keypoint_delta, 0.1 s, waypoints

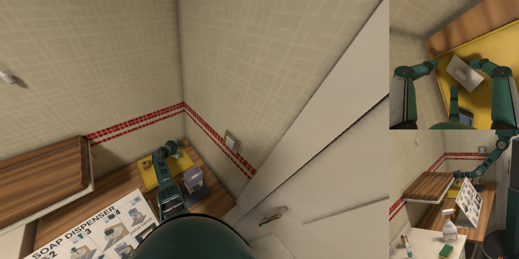R -132 771 555, 19 85 50, -30 53 -79, 73, tips 0 -45 153, 39 23 153, -39 23 153. Base. Camera 818, 0 71 70, 100 0 0

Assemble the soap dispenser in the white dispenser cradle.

R500510503501503497503498504i500500500m500500500 B500500500
